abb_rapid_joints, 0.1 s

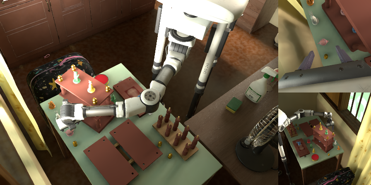R joints -7 84 89 64 -100 -81 -115, 795 -328 126, -15 -26 -95, -87 49 0, 72. Torso joints 665. Base. Camera 1239 249 1276, -56 -26 -79, -48 88 5
MoveAbsJ [-7.3,84.2,88.5,63.6,-100.1,-81.1,-115.5], vmax, fine, tool0;
g_MoveTo 71.9;
Set_torso [665.4];
Set_base [0.0,0.0,0.0];

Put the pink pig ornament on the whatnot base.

MoveAbsJ [-6.3,80.9,89.6,62.6,-98.0,-77.1,-117.7], vmax, fine, tool0;
